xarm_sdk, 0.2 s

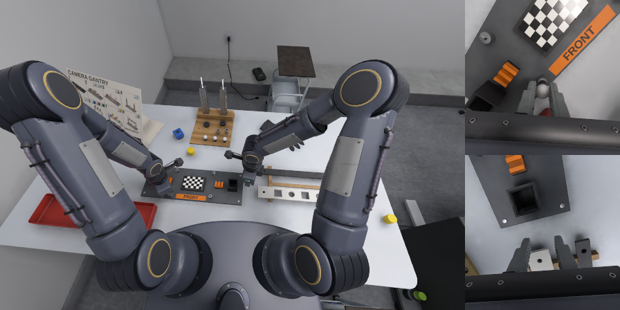R 361 -66 88, 0 0 -100, 97 -26 0, 36. L 325 264 61, 0 0 -100, -86 -50 0, 19. Base. Head 0 58. Camera 42 1 786, 53 0 -85, 0 -100 0
right.set_servo_cartesian([361.1, -66.3, 87.5, 179.9, 0.0, 75.1])
right.set_gripper_position(280)
left.set_servo_cartesian([324.6, 264.1, 60.6, 180.0, -0.1, -59.7])
left.set_gripper_position(150)
base.move(0.0, 0.0, 0.0)
head.move(0.1, 57.9)

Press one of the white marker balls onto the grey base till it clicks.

left.set_servo_cartesian([324.4, 263.5, 54.9, 180.0, -0.1, -59.7])
left.set_gripper_position(71)
head.move(0.1, 57.8)
